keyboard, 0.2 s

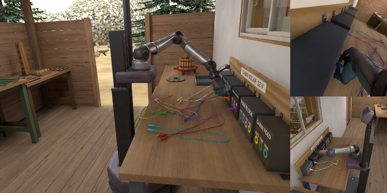R 512 461 1304, 32 95 -5, -14 0 -99, 7, tips 17 31 106, 18 63 108, 6 45 63, -10 42 56, -22 41 51. Base. Camera 1309, -2 32 95, 100 5 0

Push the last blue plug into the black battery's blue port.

> a25 r15 s10 e6 x1 index 0 1 -1 middle 0 -1 5 ring 0 -1 5 little 0 -1 5
